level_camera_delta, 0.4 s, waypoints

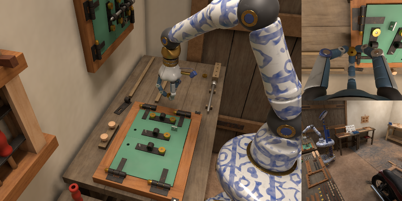R 68 651 829, 1 100 0, -74 1 -67, 19, tips 0 -17 146, 16 9 146, -14 8 146. Base. Camera 1557, -1 64 77, 100 1 0

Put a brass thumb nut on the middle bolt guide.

R441501412499471500485t500508497i489494494m509493495 B500500500
